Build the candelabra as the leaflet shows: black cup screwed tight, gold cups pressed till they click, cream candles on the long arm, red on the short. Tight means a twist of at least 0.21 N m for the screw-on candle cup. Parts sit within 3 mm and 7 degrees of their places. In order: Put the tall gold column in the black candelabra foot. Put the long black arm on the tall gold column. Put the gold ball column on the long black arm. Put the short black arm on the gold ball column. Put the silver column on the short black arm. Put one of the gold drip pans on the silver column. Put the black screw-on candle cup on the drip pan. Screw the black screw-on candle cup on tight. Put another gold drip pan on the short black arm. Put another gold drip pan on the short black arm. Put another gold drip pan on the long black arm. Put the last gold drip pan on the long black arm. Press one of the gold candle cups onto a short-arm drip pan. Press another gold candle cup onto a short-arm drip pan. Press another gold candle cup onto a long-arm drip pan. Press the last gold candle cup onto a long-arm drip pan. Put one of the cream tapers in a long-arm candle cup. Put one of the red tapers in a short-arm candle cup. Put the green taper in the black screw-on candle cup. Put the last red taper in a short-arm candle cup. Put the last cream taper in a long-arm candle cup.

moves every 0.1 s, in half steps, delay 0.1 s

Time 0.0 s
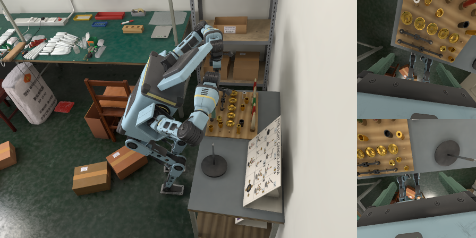C547 R514791526501600500492500400110e482759458 L525797604500600499491499400110e510759678

hold
R500496500e509508499 L500496500e508508498
R500484500e524520502 L500484500e519520496
R500470500499500498500e532518506 L500470500e524520490
R500458500e532510511 L500456500e522510487
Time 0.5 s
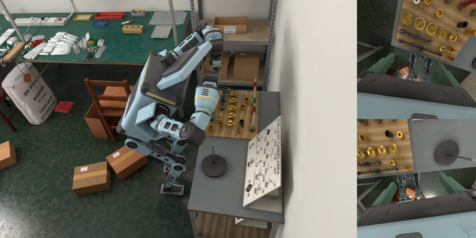C547 R514790526501600500492500400110e485760458 L525795604500600499491499400110e511761677

R498446501e530500515 L498446501499500498500e518500484
R497450499e519488512 L497450499e512490486
R500458500e507476508 L500458500e507484489
R500464500e500470504 L500464500e505482490
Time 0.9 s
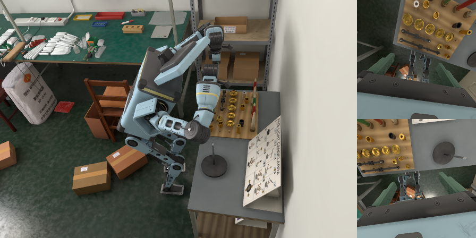C547 R513778526501600500492500400110e490760461 L525783604501600499491499400110e515761674

R500462500e497464502 L500464500502500499500e504480491
R500458500e492458502 L500458500e503474489
R500462500e492460502 L499460498e502474492
R498462501e494462501 L500464500e497474495
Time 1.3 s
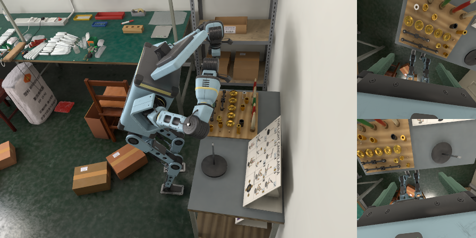C547 R513769526501600500492500400110e490752462 L525774604502600499491500400110e516756672

R500458500e492458502 L500460500e493464497
R500462500e491460501 L500462500e492462498
R502472499e490464499 L500472500e489466502
R504484500e490474499 L503484501499500503500e490476503
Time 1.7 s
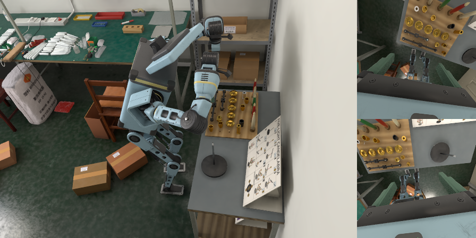C547 R513761526501600500492500400110e488744462 L524766604502600499491500400110e515749671

R504500500501500502500 L503500501
L503506501
hold
hold
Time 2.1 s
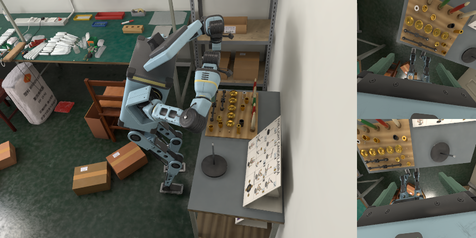C547 R514761526500600500492500400110e487741462 L525766604500600499491499400110e514747672

hold
hold
B499497496
B498492491
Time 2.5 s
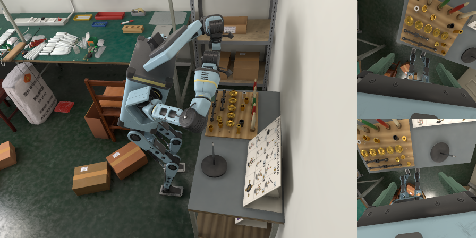C547 R514760526501600500492500400110e487741462 L525766604500600499491499400110e514747672

B496486485
B495481480
B493477475
B492474471
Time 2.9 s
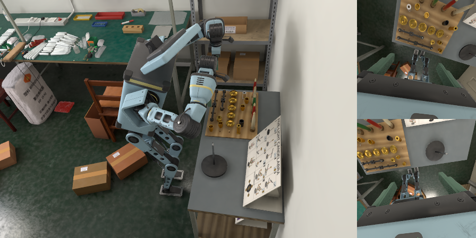C547 R509760515501600500487500401110e480741454 L524766592500600499486499401110e515747663

B491470467
B490467464
B490466462
B489464460
